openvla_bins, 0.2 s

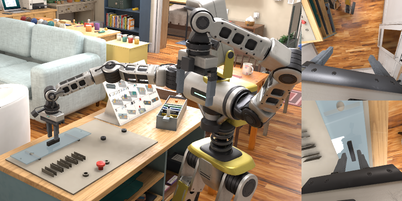R -454 164 1798, -5 93 35, -82 -24 53, 32. L 122 -16 1092, -5 93 35, 60 31 -74, 110. Base. Camera 878, 5 -93 -35

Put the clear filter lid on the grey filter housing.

128 136 131 128 128 128 75 128 128 128 128 128 128 255 128 128 128
